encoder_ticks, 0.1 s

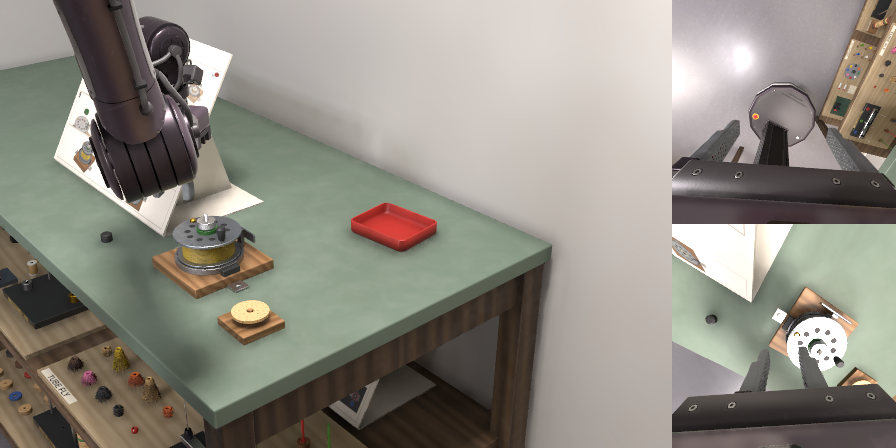R joints 1 12 5 92 68 -103 146, 404 -382 117, 0 1 -100, -63 -78 0, 36. L joints -27 17 -24 135 12 -104 42, 271 142 190, 0 0 -100, 42 -91 0, 110. Torso joints 930. Base. Camera -707 -123 623, 81 -37 -45, -43 -90 -2
2063,2179,2105,3098,2824,881,3707,36,1738,2237,1774,3584,2183,869,2526,110,930,0,0,2048

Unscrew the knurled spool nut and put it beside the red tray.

2019,2153,2186,3122,2826,903,3709,36,1739,2236,1775,3582,2183,869,2526,110,931,0,0,2048
